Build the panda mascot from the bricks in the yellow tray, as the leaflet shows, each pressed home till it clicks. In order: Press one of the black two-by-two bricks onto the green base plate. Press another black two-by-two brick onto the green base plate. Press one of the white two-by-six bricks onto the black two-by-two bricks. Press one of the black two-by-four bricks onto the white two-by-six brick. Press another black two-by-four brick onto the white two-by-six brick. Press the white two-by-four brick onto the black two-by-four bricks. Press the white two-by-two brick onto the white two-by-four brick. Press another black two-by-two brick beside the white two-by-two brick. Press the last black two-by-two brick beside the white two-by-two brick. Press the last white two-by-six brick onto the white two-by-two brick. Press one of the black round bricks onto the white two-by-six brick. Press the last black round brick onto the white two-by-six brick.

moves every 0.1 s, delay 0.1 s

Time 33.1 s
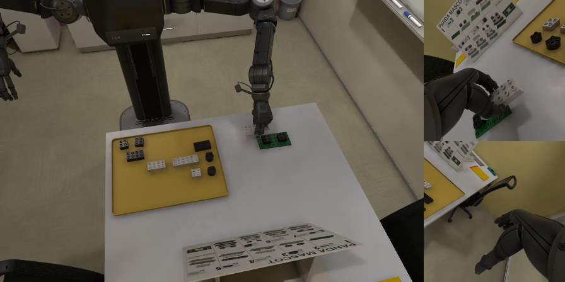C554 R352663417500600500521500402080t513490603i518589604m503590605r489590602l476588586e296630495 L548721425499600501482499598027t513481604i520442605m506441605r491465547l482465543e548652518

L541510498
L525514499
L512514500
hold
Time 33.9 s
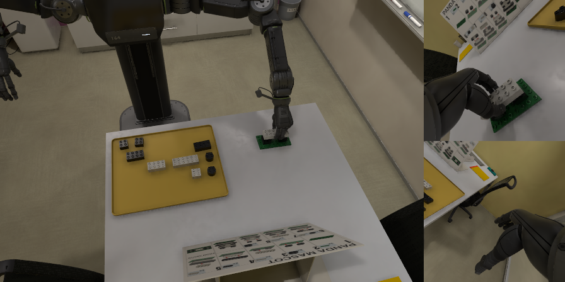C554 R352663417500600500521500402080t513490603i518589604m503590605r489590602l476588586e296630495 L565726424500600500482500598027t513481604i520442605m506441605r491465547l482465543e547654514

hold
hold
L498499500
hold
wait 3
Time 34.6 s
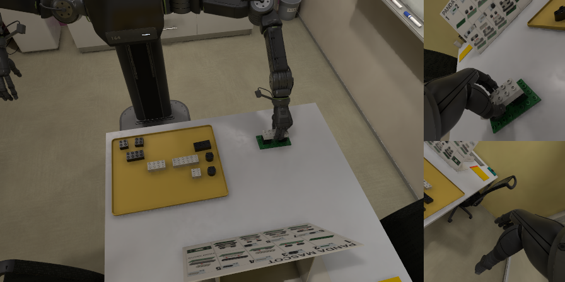C554 R352663417500600500521500402080t513490603i518589604m503590605r489590602l476588586e296630495 L564726424500600500482500598027t513481604i520442605m506441605r491465547l482465543e547654514

L500501502500499500500
L500502502499498499500
L500503502
L500503501
L500503501
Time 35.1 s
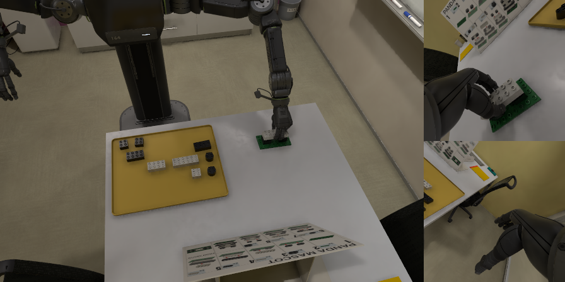C554 R352663417500600500521500402080t513490603i518589604m503590605r489590602l476588586e296630495 L564727424500600500480500598027t513481604i520442605m506441605r491465547l482465543e547654514

L500503501
L500503501
L500503501
L499503500
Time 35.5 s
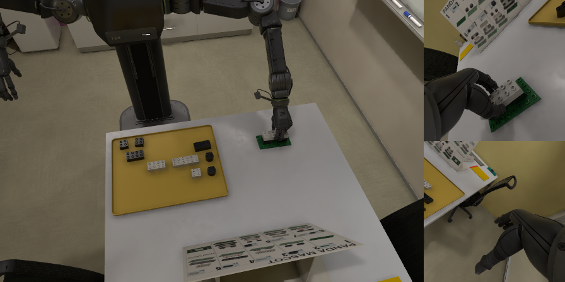C554 R352663417500600500521500402080t513490603i518589604m503590605r489590602l476588586e296630495 L564728424501600499480501598027t513481604i520442605m506441605r491465547l482465543e547654514

L499504500
hold
hold
hold
L500503501t502477493i498512497m499510496
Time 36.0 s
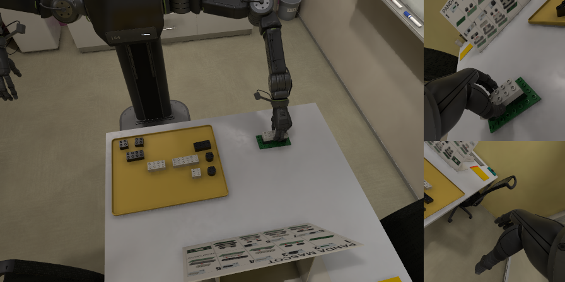C554 R352663417500600500521500402080t513490603i518589604m503590605r489590602l476588586e296630495 L564729424501600499480501598026t513481604i520442605m505442604r491465547l482465543e547655513

Lt503470489i498515496m499513495
L500505501r500499500
L500506501t504469488i498516495m499514495
L500507501
L500509501
L501510501
L501512501
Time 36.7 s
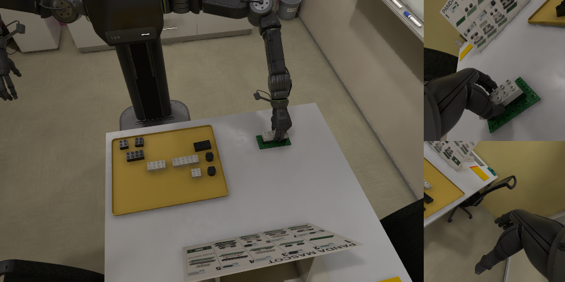C554 R352663417500600500521500402080t513490603i518589604m503590605r489590602l476588586e296630494 L564729424501600499480501598025t512480604i519442605m504442604r491464547l482465543e547655513

L501513501
L501513501
L501512501
hold
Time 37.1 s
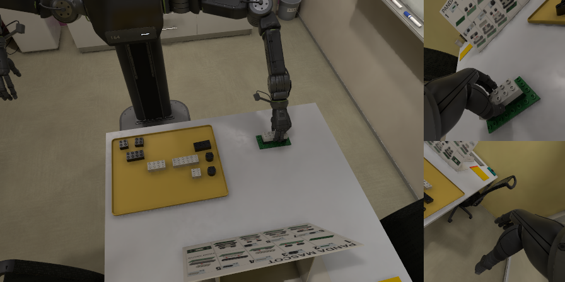C554 R351663417500600500521500402080t513490603i518589604m503590605r489590602l476588586e296630494 L564730424501600499480501598025t512481604i519443605m504442604r491464547l482465543e546655513

hold
L501507501t503476493i499512497m500510497
L501503501t501492498i500504499m500504499
L501501501t500501500i500499500m500499500
L501499501t500501500
L500497501t500501500i500498500m500498500
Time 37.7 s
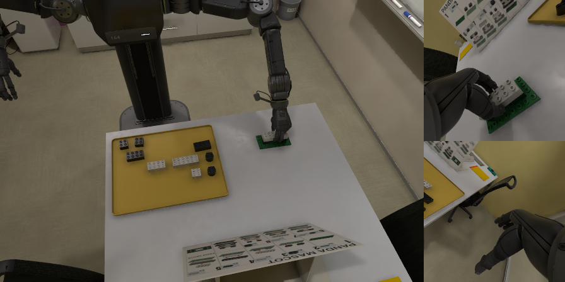C554 R352663417500600500521500402080t513490603i518589604m503590605r489590602l476588586e296630495 L564730424501600499480501598028t512482604i519442605m504442604r491464547l482465543e546655513

L500494502t500501500i500498500m500498500
L499488502t500505500i500494500m500494500r500501501l500501501
L499480501l500500502
L495468500t501503500m501496501r500502505l500501503
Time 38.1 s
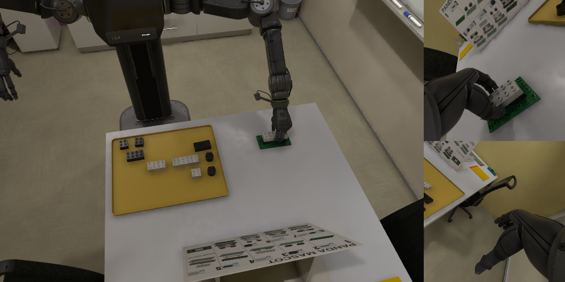C554 R352663417500600500521500402080t513490603i518589604m503590605r489590602l476588586e296630495 L564729424501600499480501598033t512485604i519439605m504438604r491464547l482465543e547655514

L487461499t501500500i501499500m501499501r500501503l501501505
L469466497r500501506e501488506
L450478494500499500500l500500502e500490501
L436490492501498500500r500500504l500500501e498491492
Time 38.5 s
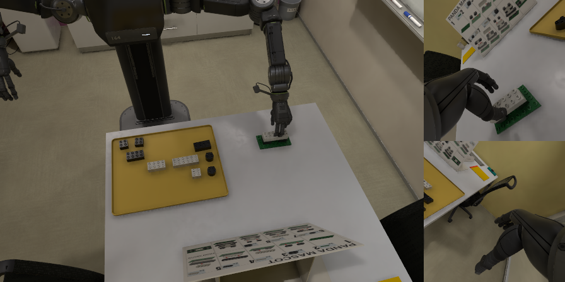C554 R352663417500600500521500402080t513490603i518589604m503590605r489590602l476588586e296630495 L561718423501600499480501598040t513487604i520435605m505435605r492466552l482466548e547652517

L430497491l500500501e497495485
L428502491500498501500e495495479
L428505491500498501500
L428507492
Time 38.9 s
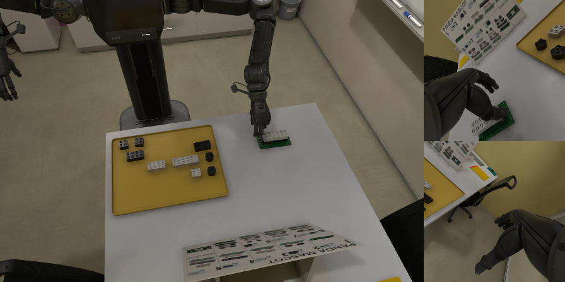C554 R352663417500600500521500402080t513490603i518589604m503590605r489590602l476588586e296630495 L540716420501600500478500598039t513487604i520435605m505435605r492466556l482466549e547650514

L429509492500498501500l500501501
L429510492
L430511492500498501500e483503458
L434511493e481503458
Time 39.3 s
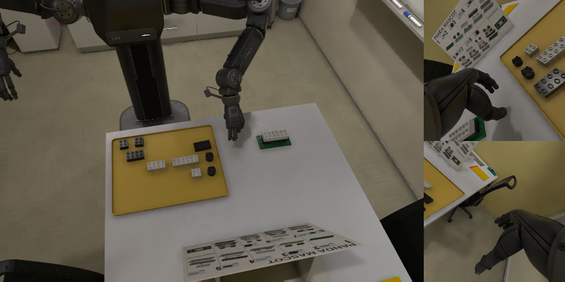C554 R352663417500600500521500402080t513490603i518589604m503590605r489590602l476588586e296631495 L517719417501600500476500597039t513487604i520435605m505435605r492466556l482467550e544650503

L441509493500498501500e479503459
L454507495
L467505497
L481503499
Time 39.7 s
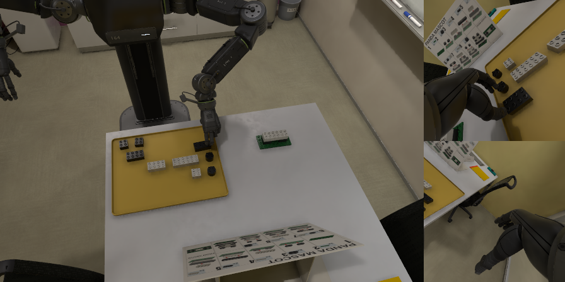C554 R352663417500600500521500402080t513490603i518589604m503590605r489590602l476588586e296630495 L497722414500600500474500597039t513487604i520435605m505435605r492466556l482467550e538651490

hold
hold
hold
hold
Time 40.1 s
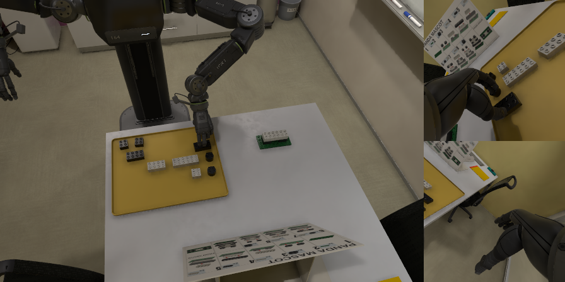C554 R352663417500600500521500402080t513490603i518589604m503590605r489590602l476588586e296630495 L492723413500600500474500596039t513487604i520435605m505435605r492466556l482467550e536651487

hold
hold
L501500501
hold
L501500501
L501500501
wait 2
L501505501
L501511501
L500516501
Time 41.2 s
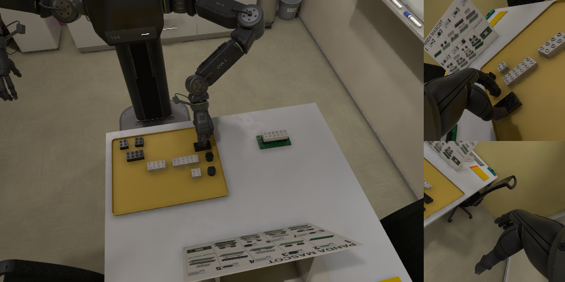C554 R352663417500600500521500402080t513490603i518589604m503590605r489590602l476588586e296630495 L493724413500600500474500596039t513487604i520435605m505435605r492466556l482467550e536652487

L500518501
L500518501
L500518501
L500516501
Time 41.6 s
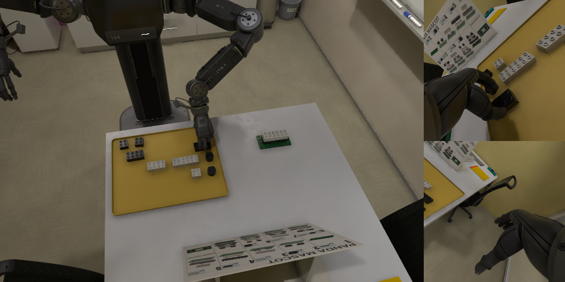C554 R352663417500600500521500402080t513490603i518589604m503590605r489590602l476588586e296630495 L493729413500600500474500596039t513487604i520435605m505435605r492466556l482467550e535655486

L500514501
L501509501
L501505501
hold
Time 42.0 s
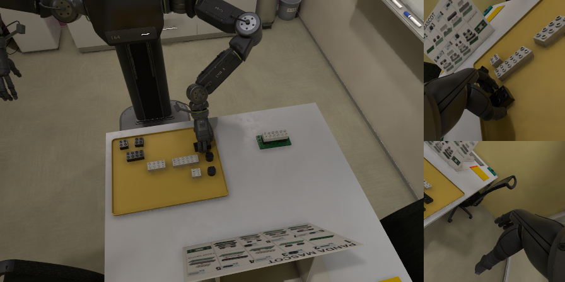C554 R352663417500600500521500402080t513490603i518589604m503590605r489590602l476588586e296630495 L493734413500600500474500597039t513487604i520435605m505435605r492466556l482467550e534658486

hold
hold
Lt500495500i500504500m500505500l501500500
hold
Li500504500m500505500
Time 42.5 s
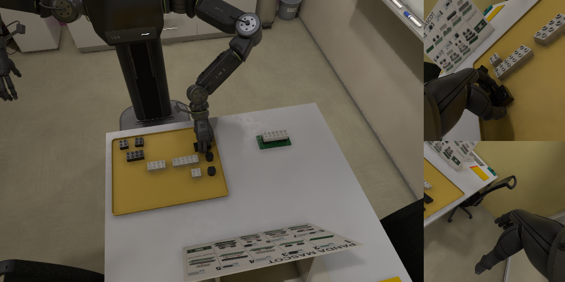C554 R352663417500600500521500402080t513490603i518589604m503590605r489590602l476588586e296630495 L493735413500600500474500597035t513485604i520437605m505437605r492466556l482467550e534658486

Lt500496500i500504500m500505500
Li500504500m500505500
Lt500501500i500504500m500501500
Lt500497500i500501500m500502499
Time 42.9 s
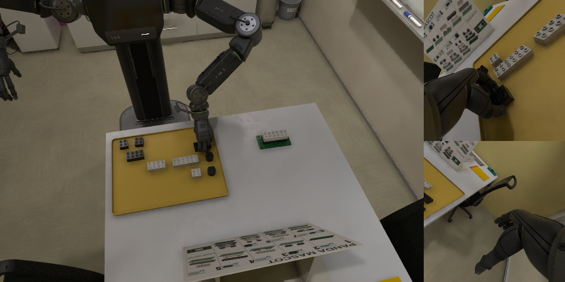C554 R352663417500600500521500402080t513490603i518589604m503590605r489590602l476588586e296630495 L493735413500600500474500597029t513483605i520441605m506441606r492466556l482467550e534658486

Lt501490498i499502499m500504498r500500498l500500499
Lt501484497i499504499m500506498l500500498
Li499506499m499507498r500500497l501500498
L500495501t501485497i499507499m499508498l501500498e499496498
